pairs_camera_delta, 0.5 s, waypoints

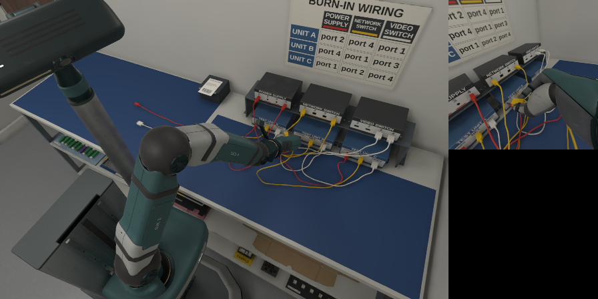R 229 -49 1015, 10 -26 96, 99 5 -9, 3, tips 15 33 125, 16 58 126, 6 45 63. Base. Camera 1819, -10 -61 -78

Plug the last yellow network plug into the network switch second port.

position x=+48 y=+5 z=-25 rotation rx=+0.4 ry=+2.6 rz=+3.6 grip=-3 thumb thumb_x=+1 thumb_y=+12 thumb_z=-3 index index_x=+2 index_y=-12 index_z=-4 middle middle_x=+0 middle_y=+0 middle_z=+0
